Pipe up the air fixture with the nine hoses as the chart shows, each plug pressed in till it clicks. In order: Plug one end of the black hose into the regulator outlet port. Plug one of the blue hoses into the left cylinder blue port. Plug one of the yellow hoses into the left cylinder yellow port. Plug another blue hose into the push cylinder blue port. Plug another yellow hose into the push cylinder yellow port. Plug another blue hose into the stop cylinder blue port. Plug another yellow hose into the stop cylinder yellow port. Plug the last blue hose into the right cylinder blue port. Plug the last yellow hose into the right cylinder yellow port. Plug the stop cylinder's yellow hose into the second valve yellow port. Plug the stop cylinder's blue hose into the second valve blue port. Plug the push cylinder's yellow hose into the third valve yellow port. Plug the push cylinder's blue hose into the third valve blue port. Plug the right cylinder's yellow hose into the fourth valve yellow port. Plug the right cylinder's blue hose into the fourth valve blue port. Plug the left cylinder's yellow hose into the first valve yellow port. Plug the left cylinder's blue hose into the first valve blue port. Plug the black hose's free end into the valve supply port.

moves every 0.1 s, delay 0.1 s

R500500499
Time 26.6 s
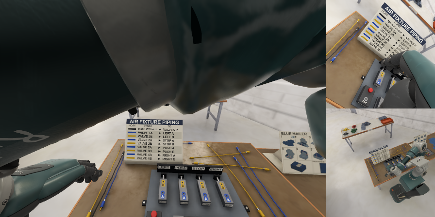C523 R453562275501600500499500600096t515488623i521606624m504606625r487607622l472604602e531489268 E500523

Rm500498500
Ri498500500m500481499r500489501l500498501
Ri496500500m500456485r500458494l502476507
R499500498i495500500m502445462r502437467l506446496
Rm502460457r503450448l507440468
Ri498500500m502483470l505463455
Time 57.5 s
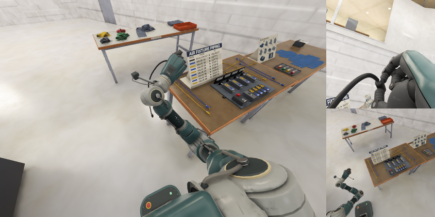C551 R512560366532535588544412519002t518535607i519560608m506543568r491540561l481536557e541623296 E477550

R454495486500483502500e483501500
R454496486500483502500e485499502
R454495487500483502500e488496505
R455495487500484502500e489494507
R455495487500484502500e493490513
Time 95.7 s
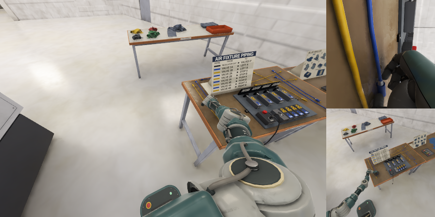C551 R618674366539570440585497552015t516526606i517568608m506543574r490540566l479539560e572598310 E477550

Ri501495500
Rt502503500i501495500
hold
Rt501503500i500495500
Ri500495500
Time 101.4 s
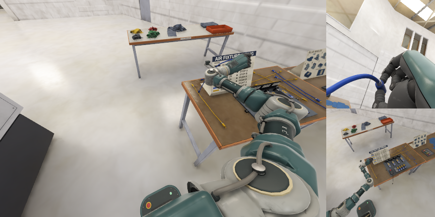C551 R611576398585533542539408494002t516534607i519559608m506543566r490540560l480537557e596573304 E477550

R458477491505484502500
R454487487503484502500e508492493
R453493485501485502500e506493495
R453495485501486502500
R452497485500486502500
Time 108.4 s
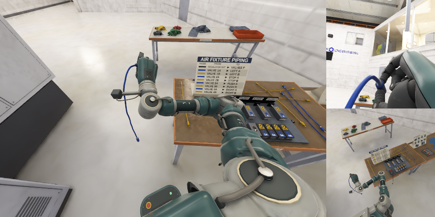C551 R471560358458533585527416546002t516534607i519559608m506543566r490540560l480537557e563586321 E477550

B499496500
B497492500
B496488500
B494484500
B493481500
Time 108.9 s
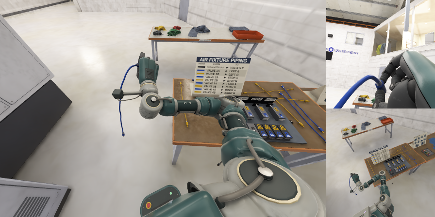C551 R472560358459533585527416546002t516534607i519559608m506543566r490540560l480537557e564586320 E477550

B492478500
B491475500
B489472500
B488469500
B488466500
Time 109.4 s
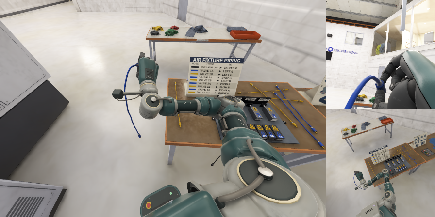C551 R472560358459533585527416546002t516534607i519559608m506543566r490540560l480537557e563586320 E477550

B487463500
B486461500
B485459500
B484457500
B483454500
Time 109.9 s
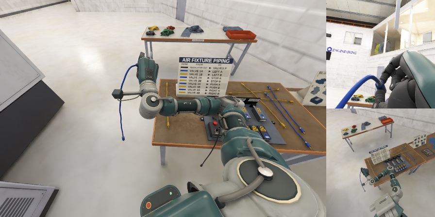C551 R472560358459533585527416546002t516534607i519559608m506543566r490540560l480537557e562586320 E477550

B482452500
B482450499
B481449499
B481448500
B481447500
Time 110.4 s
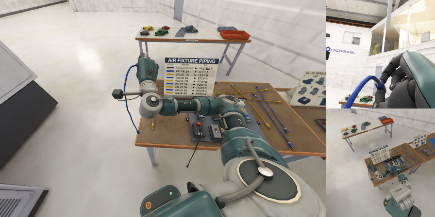C551 R472560358459533585527416546002t516534607i519559608m506543566r490540560l480537557e562586320 E477550

B480446500
B480445500
B480445500
B480445500
B479445500
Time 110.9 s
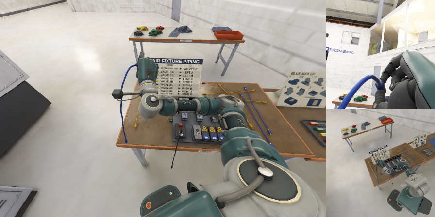C551 R472560358459533585527416546002t516534607i519559608m506543566r490540560l480537557e561586320 E477550

B479444500
B480445499
B480446499
B481447500
B481448500
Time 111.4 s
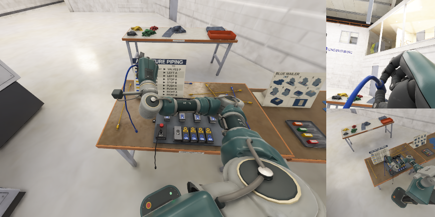C551 R472560358459533585527416546002t516534607i519559608m506543566r490540560l480537557e561586320 E477550

B481449500
B482451500
B483452500
B483454500
B484457500
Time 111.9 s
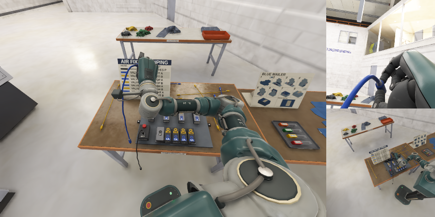C551 R472560358459533585527416546002t516534607i519559608m506543566r490540560l480537557e561586320 E477550

B485459500
B486461499
B487464500
B488467500
B488470500
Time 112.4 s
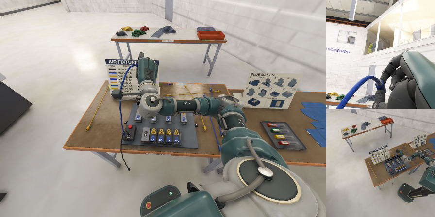C551 R472560358459533585527416546002t516534607i519559608m506543566r490540560l480537557e562586320 E477550

B489472500
B491475500
B493479500
B494482500
B495485500
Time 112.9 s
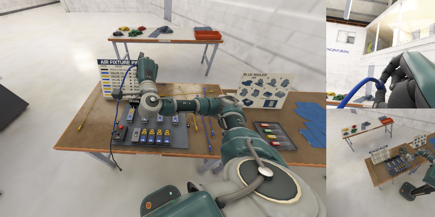C551 R472560358459533585527416546002t516534607i519559608m506543566r490540560l480537557e563586320 E477550

B496489500
B497493500
B498496500
hold
hold
